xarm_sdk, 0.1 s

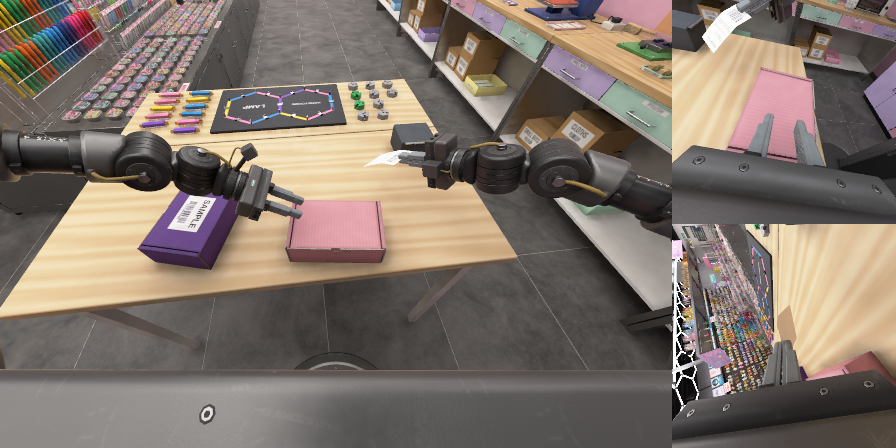R 603 -169 170, 66 63 -41, -29 -28 -91, 0. L 475 89 133, -1 -87 -50, -100 1 0, 30. Base. Head 0 54. Camera 123 0 551, 59 0 -81, 0 -100 0
right.set_servo_cartesian([602.5, -169.3, 170.0, -113.9, -0.3, -46.2])
right.set_gripper_position(2)
left.set_servo_cartesian([475.3, 89.5, 132.7, 180.0, -60.1, -90.7])
left.set_gripper_position(231)
base.move(0.0, 0.0, 0.0)
head.move(0.1, 54.0)

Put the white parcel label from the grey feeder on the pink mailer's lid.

right.set_servo_cartesian([564.2, -130.3, 169.8, -113.9, -0.2, -29.2])
right.set_gripper_position(10)
left.set_servo_cartesian([475.3, 89.3, 132.5, 180.0, -60.1, -90.7])
base.move(-0.1, 0.0, 0.0)
